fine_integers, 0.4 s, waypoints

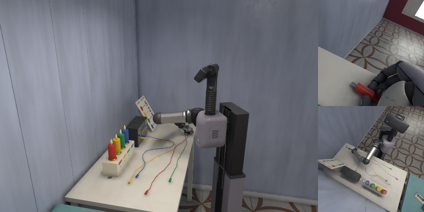R 8 -515 -2, -23 -39 -89, -86 51 0, 4, tips 15 26 90, 15 49 92, 5 36 62, -9 33 55. Base. Camera 625 1319 881, -18 -93 -31, -98 19 -1
817,-51514,-199,13449,-23596,3277,392,1480,2604,9046,1539,4888,9190,544,3625,6200,-862,3339,5517,0,0,0

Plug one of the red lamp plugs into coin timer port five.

881,-51581,31,13569,-23550,3294,0,1633,4313,8116,1878,3341,8122,544,3625,5951,-862,3389,5267,12,-2,1
